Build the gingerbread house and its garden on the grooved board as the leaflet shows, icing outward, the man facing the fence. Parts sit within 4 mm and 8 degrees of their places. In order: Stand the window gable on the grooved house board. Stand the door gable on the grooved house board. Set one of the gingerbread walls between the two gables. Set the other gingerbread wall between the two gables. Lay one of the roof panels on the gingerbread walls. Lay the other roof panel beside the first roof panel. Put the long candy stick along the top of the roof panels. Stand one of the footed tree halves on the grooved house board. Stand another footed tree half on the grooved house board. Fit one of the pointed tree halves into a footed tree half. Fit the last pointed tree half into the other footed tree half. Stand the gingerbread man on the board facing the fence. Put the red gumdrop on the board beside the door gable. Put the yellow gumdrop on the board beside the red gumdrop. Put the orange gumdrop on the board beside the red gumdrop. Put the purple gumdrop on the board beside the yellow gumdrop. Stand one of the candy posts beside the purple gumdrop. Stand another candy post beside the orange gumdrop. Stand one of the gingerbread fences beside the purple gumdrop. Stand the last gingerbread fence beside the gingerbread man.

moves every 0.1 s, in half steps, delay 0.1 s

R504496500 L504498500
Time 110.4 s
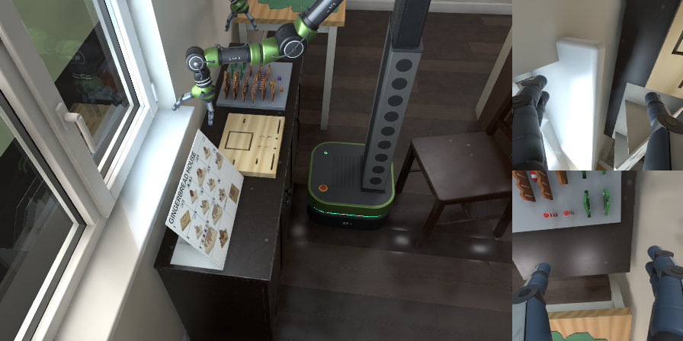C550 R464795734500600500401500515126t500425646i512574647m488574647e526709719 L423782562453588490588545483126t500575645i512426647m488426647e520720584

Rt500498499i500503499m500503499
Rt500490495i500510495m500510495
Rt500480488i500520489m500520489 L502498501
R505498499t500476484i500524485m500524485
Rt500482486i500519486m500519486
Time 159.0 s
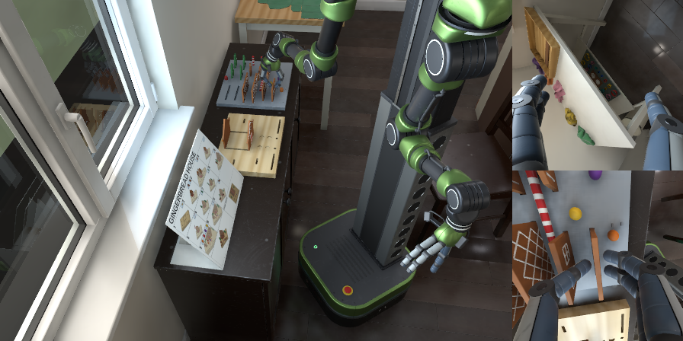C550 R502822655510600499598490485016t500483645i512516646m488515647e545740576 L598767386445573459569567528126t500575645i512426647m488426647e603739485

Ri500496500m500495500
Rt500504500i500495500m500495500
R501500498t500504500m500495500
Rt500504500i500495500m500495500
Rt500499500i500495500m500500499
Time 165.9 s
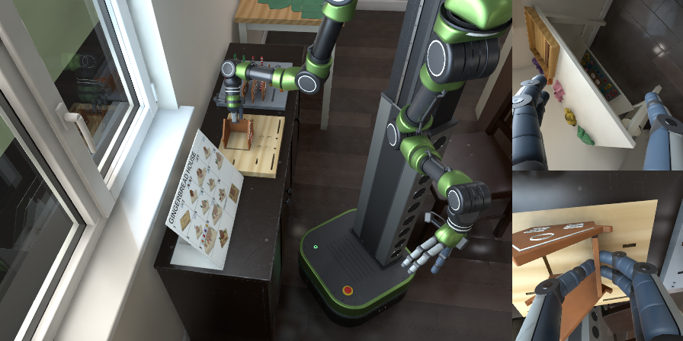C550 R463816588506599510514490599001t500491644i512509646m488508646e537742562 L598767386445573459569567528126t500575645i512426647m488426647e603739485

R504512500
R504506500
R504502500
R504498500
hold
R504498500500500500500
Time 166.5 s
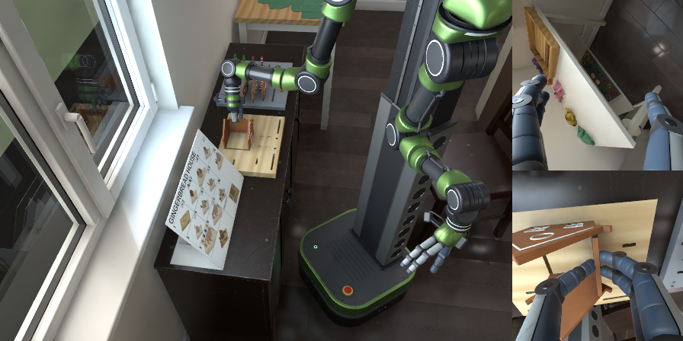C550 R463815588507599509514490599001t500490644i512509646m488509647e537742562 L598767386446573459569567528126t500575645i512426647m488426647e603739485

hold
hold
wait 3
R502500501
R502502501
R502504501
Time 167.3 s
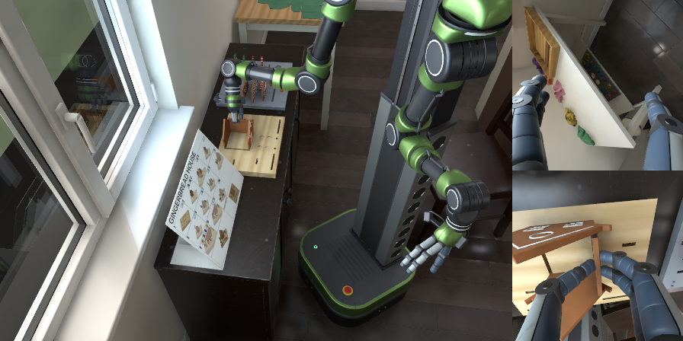C550 R463815589507599509514490599001t500490644i512509646m488509647e537742562 L598767386446573459569567528126t500575645i512426647m488426647e603739485

R502504501
R502506501
R502508501
R502508501
R502508501
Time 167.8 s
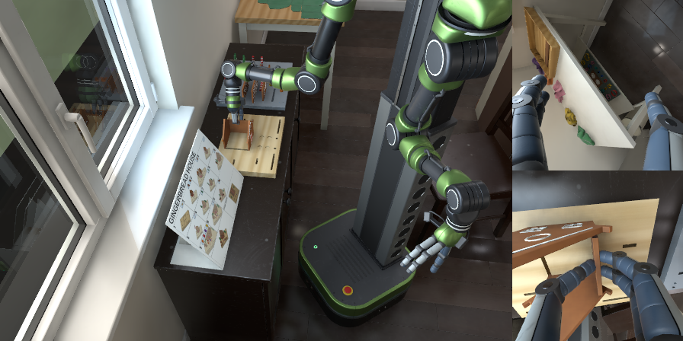C550 R463817589507599509514490599001t500490644i512509646m488509647e537742562 L598767386446573459569567528126t500575645i512426647m488426647e603739485

hold
R503502499
R503500499
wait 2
R502506501
R502512501
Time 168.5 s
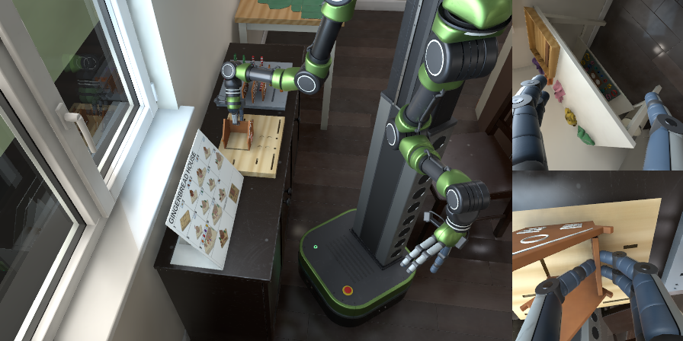C550 R463818589506599509514490599001t500490644i512509646m488509647e537742562 L598767386446573459569567528126t500575645i512426647m488426647e603739485

R502514501
R503514499t500510495i500491496m500489495
Rt500503499i500497499m500496499
Rt500499500i500501500m500501500
Rt500498500i500502500m500502500
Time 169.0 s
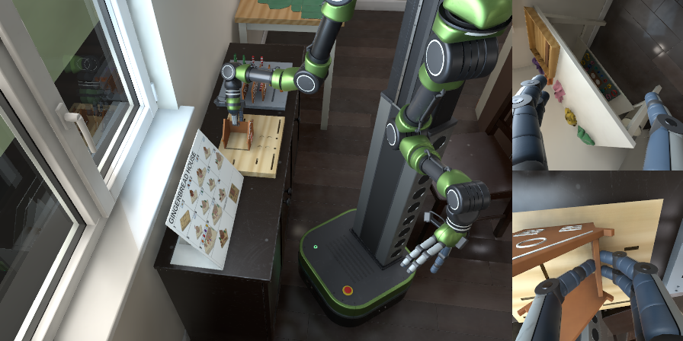C550 R463819589506599510514490599002t500490644i512510646m488509647e536741563 L598767386445573459569567528126t500575645i512426647m488426647e603739485

Rt500497500i500503500m500503500
Rt500496500i500504500m500504500
Rt500496500
Rt500498501i500503500m500504500
Rt500498501
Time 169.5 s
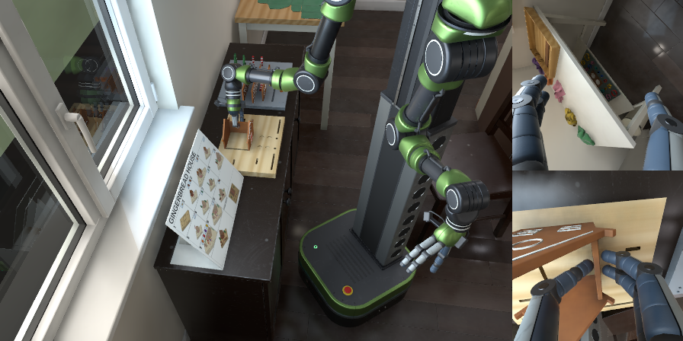C550 R463821589507599509514490599012t500485644i512514646m488514647e536741563 L598767386446573459569567528126t500575645i512426647m488426647e603739485

hold
hold
hold
hold
hold
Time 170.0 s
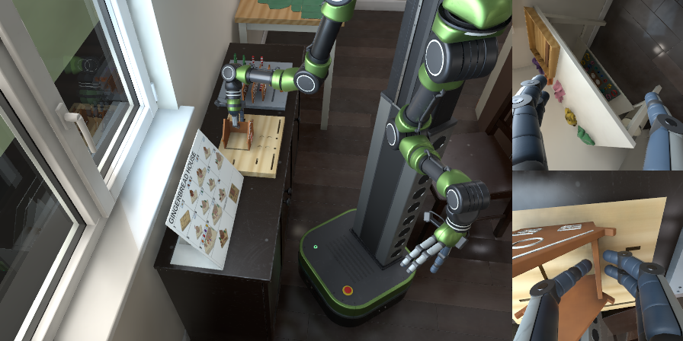C550 R463821589507599509514490599015t500484645i512516646m488516647e536741563 L598767386446573459569567528126t500575645i512426647m488426647e603739485

R502480501
R503462502500498500500
R508446514500490500500
R515444530501478503500
R531458562508462509500
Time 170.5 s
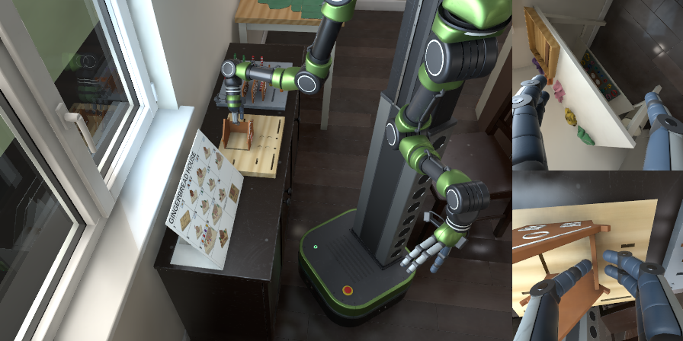C550 R464814591506599510509490599015t500484645i512516646m488516647e537742562 L598767386446573459569567528126t500575645i512426647m488426647e603739485

R546476589517446519500
R556490604525434521500
R558494607529428521500
R555494605530424515500
R552496602530422508500
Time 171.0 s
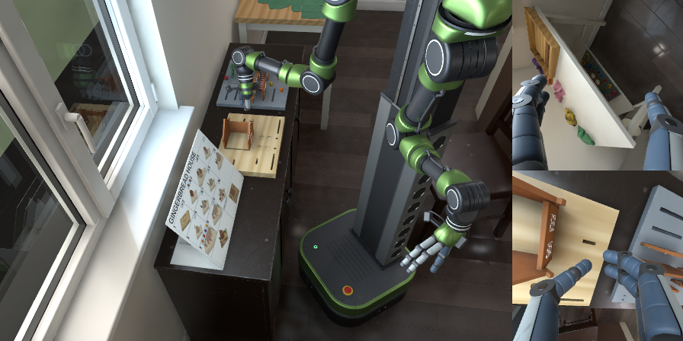C550 R473811611484596522469474591015t500484645i512516646m488516647e544743562 L598767386445573459569567528126t500575645i512426647m488426647e603739485

R549496600527420497500
R547498599524420491500
R547496599518420485500
R546496600512420479500
R547496603503420474500
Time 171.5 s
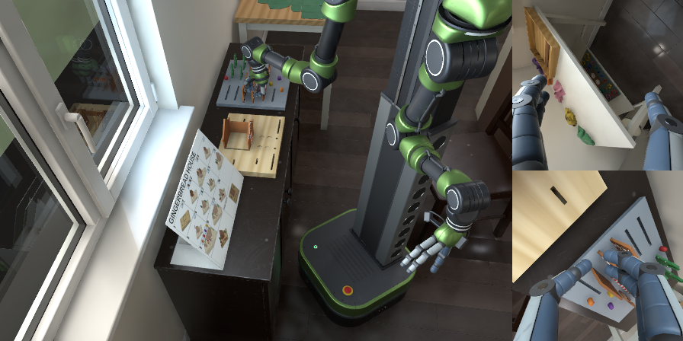C550 R482810632474594524425465555015t500484645i512516646m488516647e542742566 L598767386445573459569567528126t500575645i512426647m488426647e603739485

R546496605495422469500
R542496598486432469500
R537500588481444468500
R526508566480464475500
R518516541483480481500t500499500
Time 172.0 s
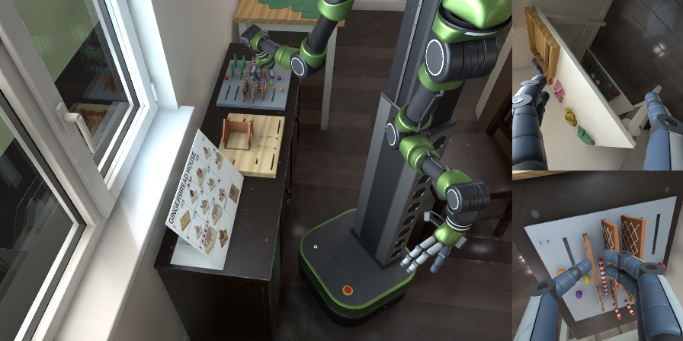C550 R489810649485598508403483519015t500484645i512516646m488516647e534738579 L598767386445573459569567528126t500575645i512426647m488426647e603739485

hold
R506506506
hold
hold
hold
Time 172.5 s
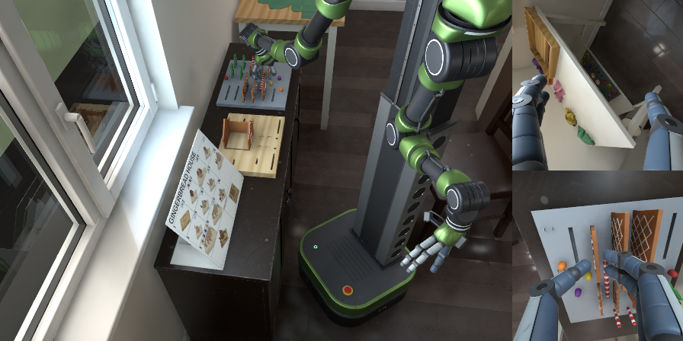C550 R491812653491600501401491514016t500483645i512516646m488516647e529733588 L598767386445573459569567528126t500575645i512426647m488426647e603739485

hold
R500514500
R500530500
R501542498501502498500
R501546498
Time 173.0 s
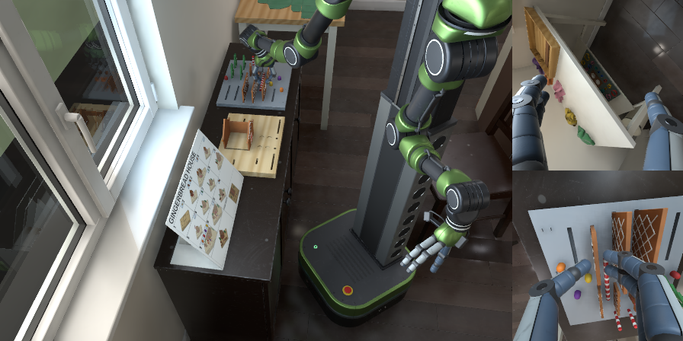C550 R491815653491600501401491514016t500483645i512516646m488516647e528733588 L598767386446573459569567528126t500575645i512426647m488426647e603739485

R501538498
R501528498500500500500
hold
hold
hold
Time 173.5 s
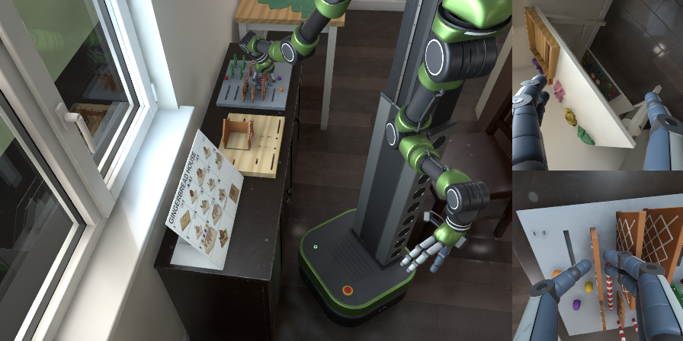C550 R490822653491600502402491515016t500483645i512516646m488516647e526731591 L598767386445573459569567528126t500575645i512426647m488426647e603739485

Rt500503500i500496500m500495499
Rt500504500m500494499
Rt500504500i500496500
Rt500504500i500495500m500495500
Rt500504500m500496500
Rt500504500i500495500m500496500
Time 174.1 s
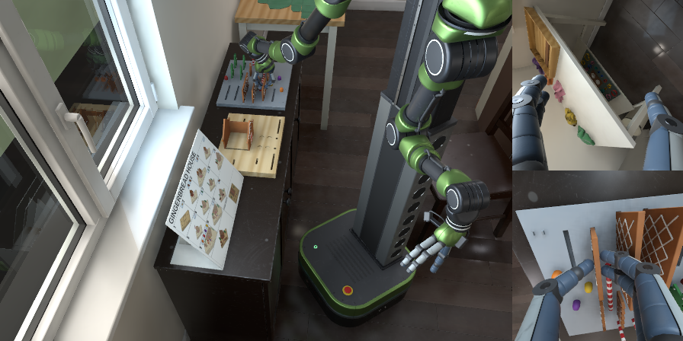C550 R490822653491600502402491515005t500488645i512510647m488510647e526731591 L598767386446573459569567528126t500575645i512426647m488426647e603739485

Rt500501500i500499500m500499500
Rt500506497i500495498m500495498
Rt500512494i500491496m500491496
Rt500515492i500488494m500488494
hold
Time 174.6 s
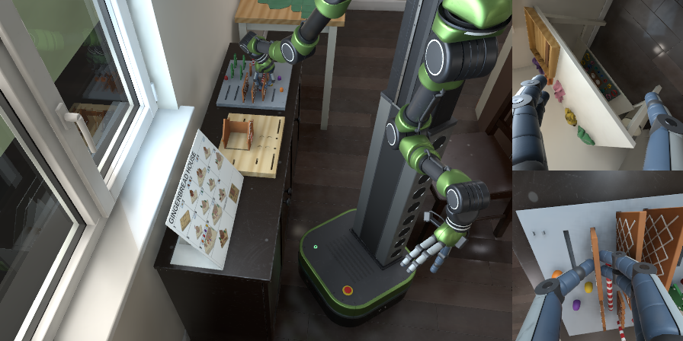C550 R490822653491600502402491515002t500490645i512509647m488509647e526731591 L598767386446573459569567528126t500575645i512426647m488426647e603739485

Ri500488495m500488495
Rt500514494m500488495
hold
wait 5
R504478498
R501458494
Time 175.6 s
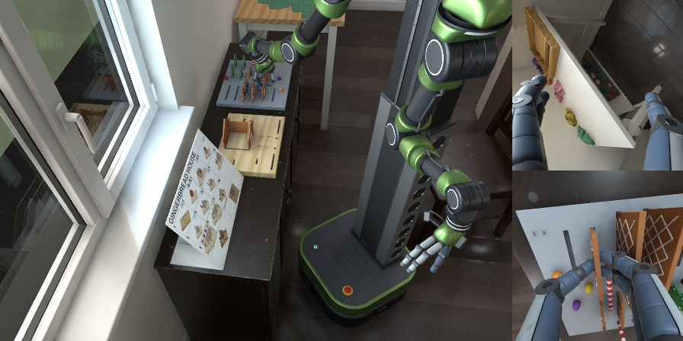C550 R490822653491600502402491515002t500490645i512508646m488508646e526731591 L598767386446573459569567528126t500575645i512426647m488426647e603739485

R499444478504498505500
R495440458508500509500
R486440425520508521500
R477440399531520534500
R473444387531540543500
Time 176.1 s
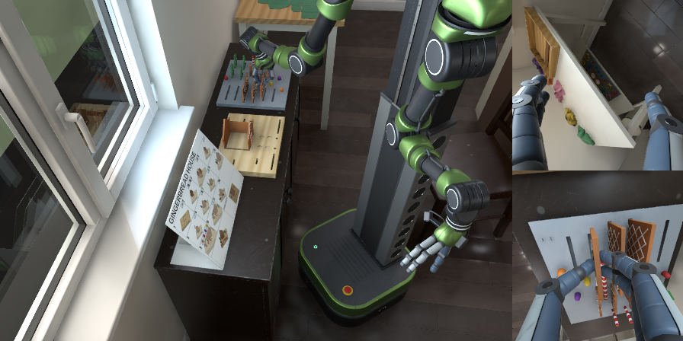C550 R489811646485598509403484516001t500490644i512508646m488508646e532737581 L598767386446573459569567528126t500575645i512426647m488426647e603739485

R471448391522558545500
R469452401509570544500
R468458412498576540500
R468462419488578537500
R469464422479580532500
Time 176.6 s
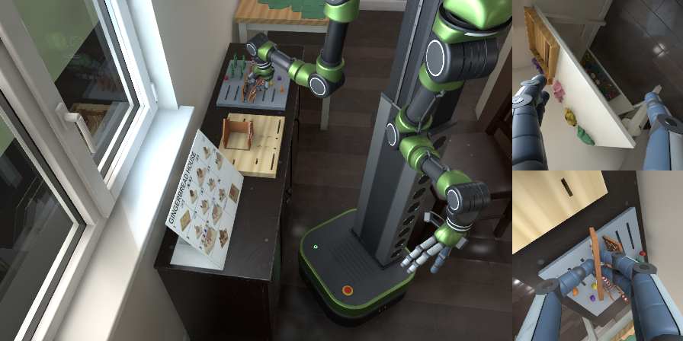C550 R482801625466589531426454550001t500490644i512508646m488508646e549743558 L598767386446573459569567528126t500575645i512426647m488426647e603739485

R469464422472580528500
R469462422467580525500
R467460421463580520500
R465460420460578514500
R461458415457576507500
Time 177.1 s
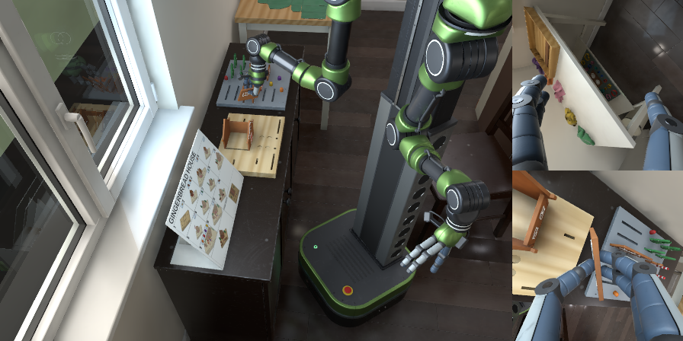C550 R475792608470590532480461590001t500490644i512508646m488508646e555744553 L598767386446573459569567528126t500575645i512426647m488426647e603739485

R460454410454574499500
R453450401454574487500
R449446392455572478500
R447446384463572472500
R447454377473570471500
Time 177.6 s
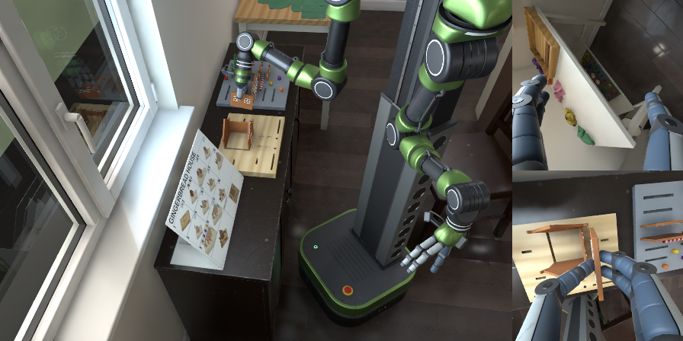C550 R467784590489598517523486596001t500490644i512508646m488508646e552744555 L598767386445573459569567528126t500575645i512426647m488426647e603739485

R454482376484560477500
R462516381491548488500
R476546405
R488558433497514501500
R497552466
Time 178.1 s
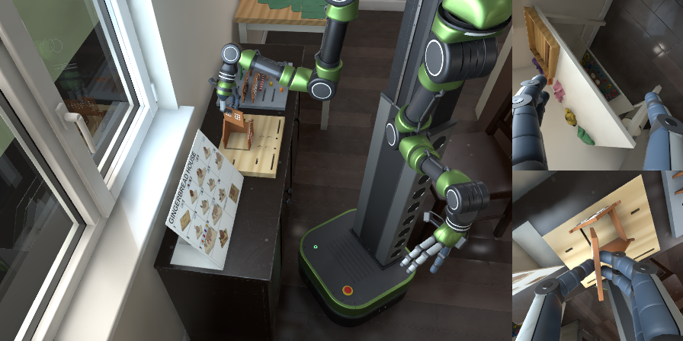C550 R460784567506599509554489584001t500490644i512508646m488508646e547743555 L598767386446573459569567528126t500575645i512426647m488426647e603739485

R502540485
R502524497t500513494i500487494
hold
hold
hold
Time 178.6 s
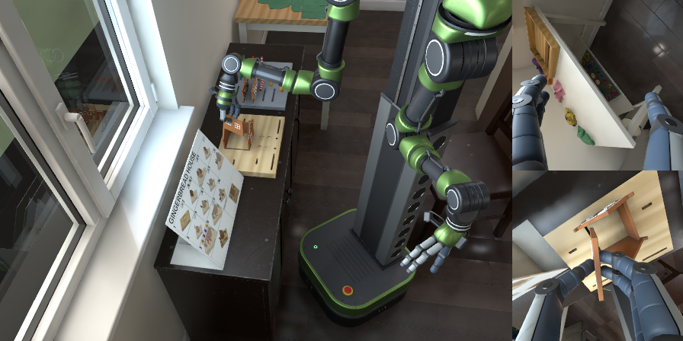C550 R459791564506600508555491583001t500490644i512508646m488508646e549744554 L598767386446573459569567528126t500575645i512426647m488426647e603739485

hold
R503502502501502498500
R502506504
R502520504
R502536501
R503556499500496500500
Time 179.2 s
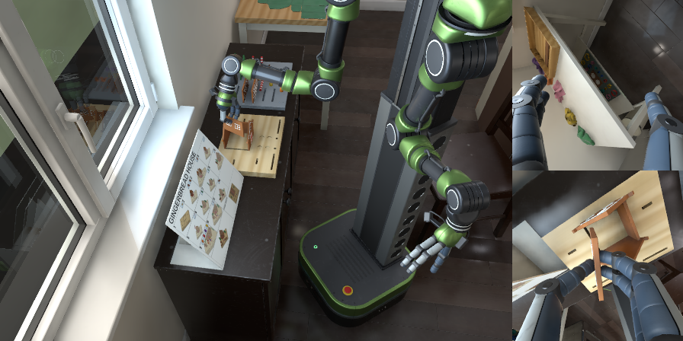C550 R459794564507599508555490583001t500490644i512508646m488508646e549744554 L598767386446573459569567528126t500575645i512426647m488426647e603739485

R503568499500490500500
R503564499500478500500
R501552498502468501500
R502542497502460501500
R502538497500456500500
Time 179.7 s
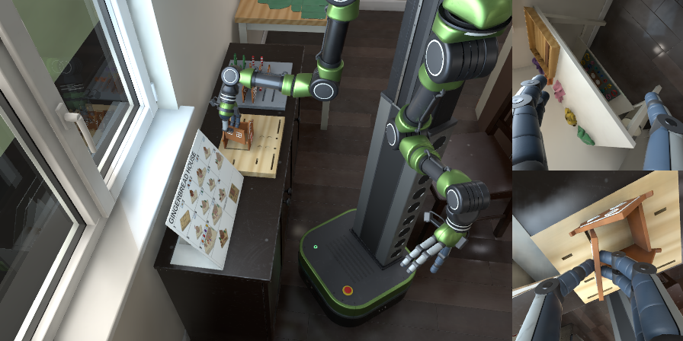C550 R459806564505599510542489590001t500490644i512508646m488508646e548743555 L598767386445573459569567528126t500575645i512426647m488426647e603739485

R502538497500456500500
R501538498499458502500
R501536498499468502500
R503532499500480500500
R503522499500490500500
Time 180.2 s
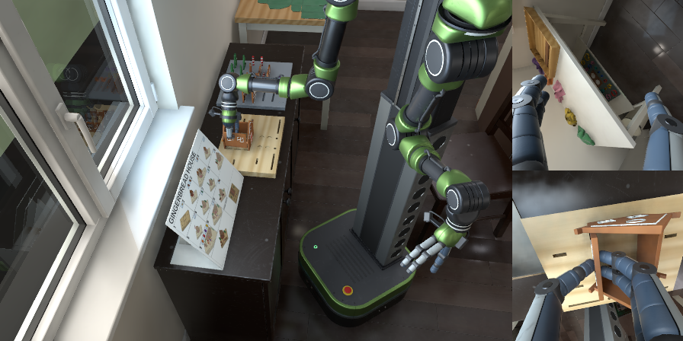C550 R459814563502599510517489598001t500490644i512508646m488508646e544743556 L598767386446573459569567528126t500575645i512426647m488426647e603739485

hold
hold
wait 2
R501502498
R501504498
R501508498
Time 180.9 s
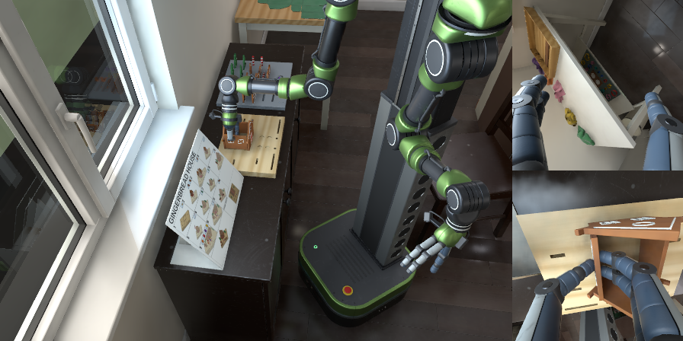C550 R459816563502599511515489598001t500490644i512508646m488508646e544743556 L598767386446573459569567528126t500575645i512426647m488426647e603739485

R502508501
R502508501
R502508501
hold
hold
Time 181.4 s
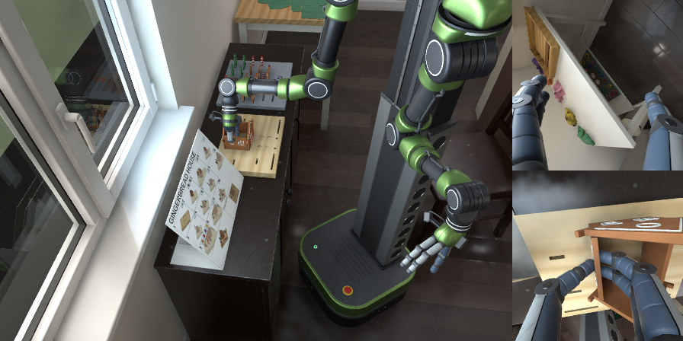C550 R459818563502599511515489598001t500490644i512508646m488508646e543743556 L598767386446573459569567528126t500575645i512426647m488426647e603739485

hold
hold
R503506499
R503512499
R502516501
R502514501t500510497i500490496m500490496
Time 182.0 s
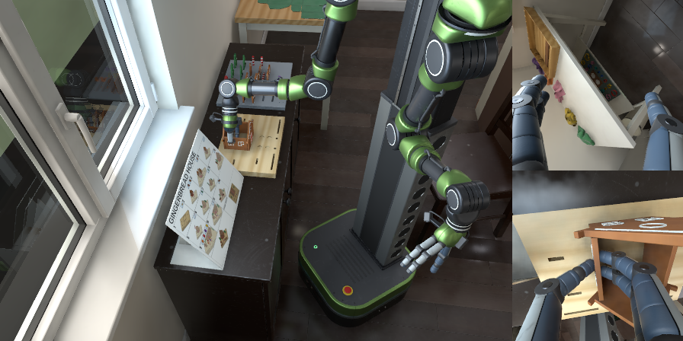C550 R459819563502599511515489598001t500490644i512508646m488508646e543743556 L598767386446573459569567528126t500575645i512426647m488426647e603739485

Rt500503499i500497499m500497499
Rt500499500i500501500m500501500
Rt500498500i500502500m500502500
Rt500497500i500503500m500503500
Rt500496500i500504500m500504500
hold
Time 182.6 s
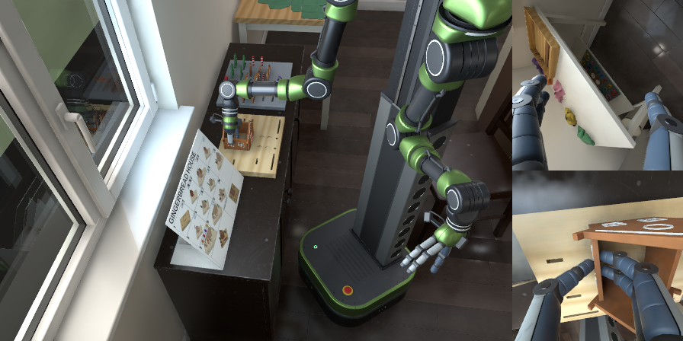C550 R459821563502599511515489598007t500487645i512511647m488511647e543743556 L598767386445573459569567528126t500575645i512426647m488426647e603739485

Ri500504500m500504500
hold
Rt500499500
hold
hold
R502480501
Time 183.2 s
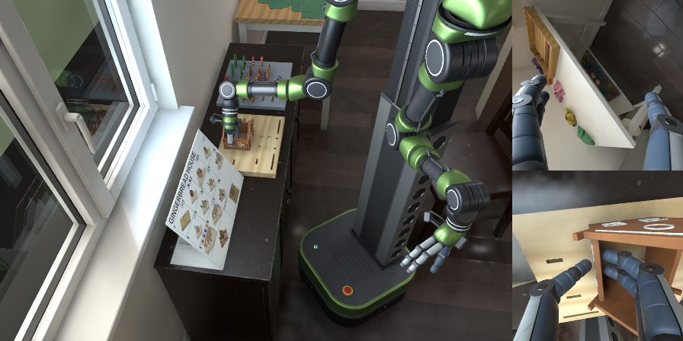C550 R459821563502599511515489598015t500483645i512515647m488516647e543743556 L598767386446573459569567528126t500575645i512426647m488426647e603739485

R503460502
R505446515500492500500
R510444534500482500500
R519458571500466500500
R526474603500452500500
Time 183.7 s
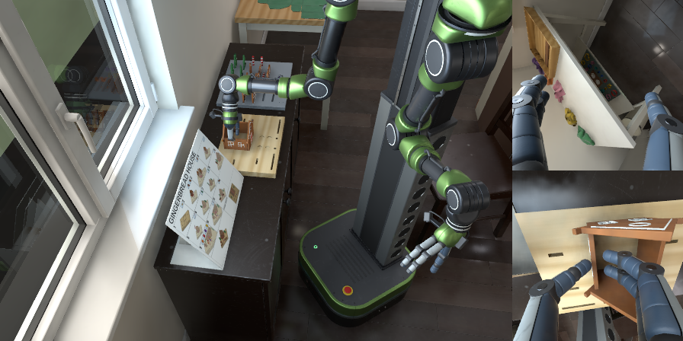C550 R460813566501599511510489599015t500483645i512516647m488516647e543743556 L598767386446573459569567528126t500575645i512426647m488426647e603739485

R532486625505444507500
R537492632511444513500
R539494636518444520500
R539494636526442522500
R540494634531438518500
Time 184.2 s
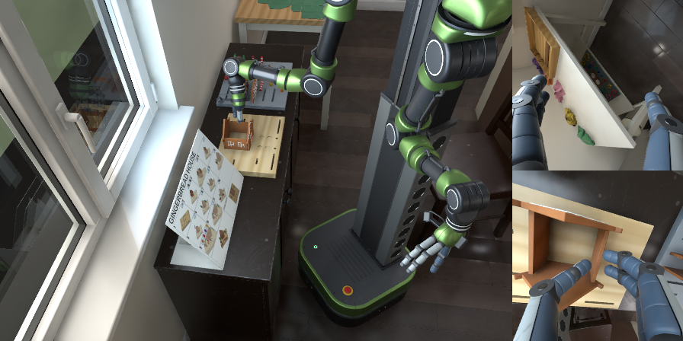C550 R465810592488598515474482595015t500483645i512516647m488516647e543743559 L598767386446573459569567528126t500575645i512426647m488426647e603739485

R539492636532432512500
R539492636530426501500
R535494638526422492500
R535494638521420484500
R534494640516420479500
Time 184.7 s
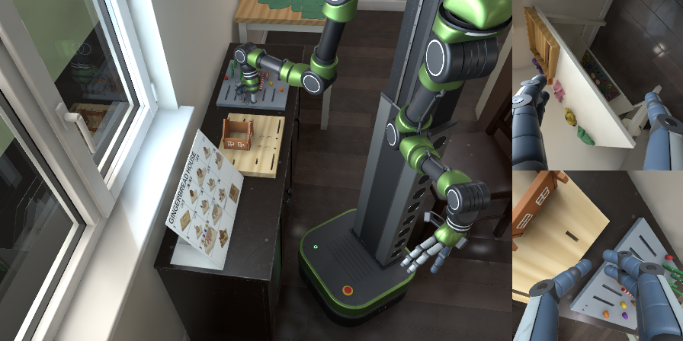C550 R472809620472593523434464566015t500483645i512516647m488516647e541742565 L598767386445573459569567528126t500575645i512426647m488426647e603739485

R534492640508424474500
R533492639497428468500
R530494628488440465500
R526496615481452466500
R519506583481468473500
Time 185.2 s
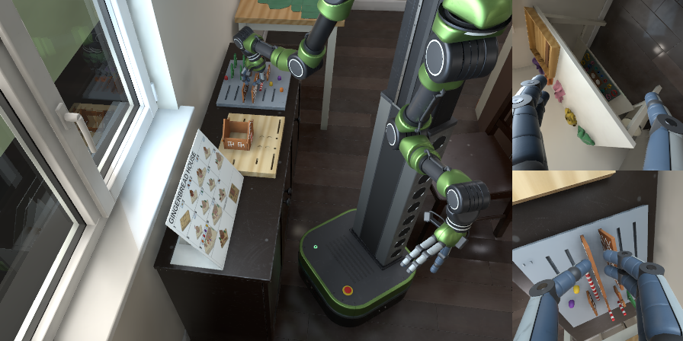C550 R478808648481598510405479524015t500483645i512516647m488516647e527734585 L598767386445573459569567528126t500575645i512426647m488426647e603739485

R512512551485482482500
R509512521
hold
R503500499501500498500
hold
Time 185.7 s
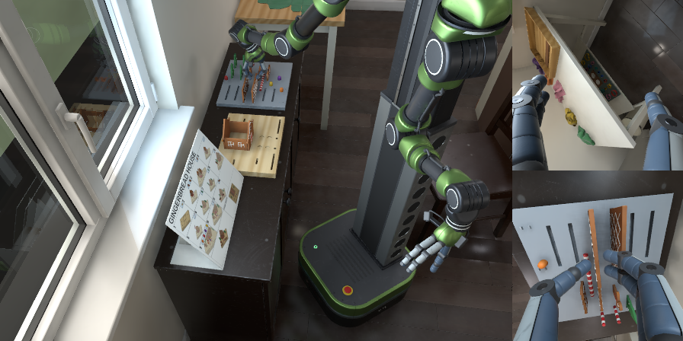C550 R480810656491600501402491515015t500483645i512516647m488516647e520727595 L598767386445573459569567528126t500575645i512426647m488426647e603739485

hold
hold
R500512500
R500526500502498501500
R501538498
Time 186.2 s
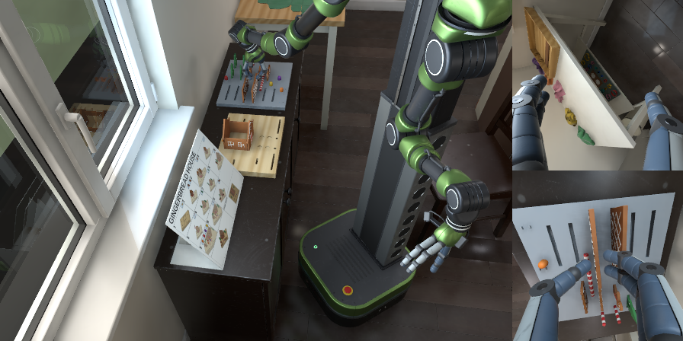C550 R480812657491600501402491515015t500483645i512516647m488516647e519726596 L598767386446573459569567528126t500575645i512426647m488426647e603739485

R501542498
R501536498
R501526498
hold
hold
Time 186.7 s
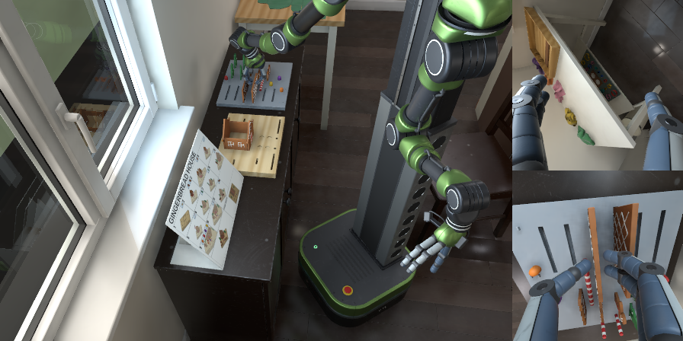C550 R479819656491600502401491514015t500483645i512516647m488516647e516723599 L598767386445573459569567528126t500575645i512426647m488426647e603739485

hold
R503498499t500503500i500496500m500496500
Rt500504500i500495500m500495500
Rt500504500i500495500m500495500
Rt500504500i500495500m500495500
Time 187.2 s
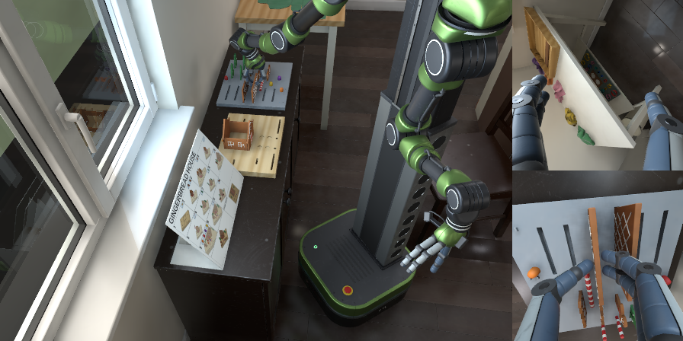C550 R480820656491600502401491514008t500487645i512512647m488512647e516723599 L598767386446573459569567528126t500575645i512426647m488426647e603739485

Rt500504500i500495500m500495500
Rt500502500i500495500m500495500
Rt500502499i500497499m500498499
R503500499t500509496i500494497m500494497
Rt500515493i500490495m500490495
Rt500516492i500489494m500489494
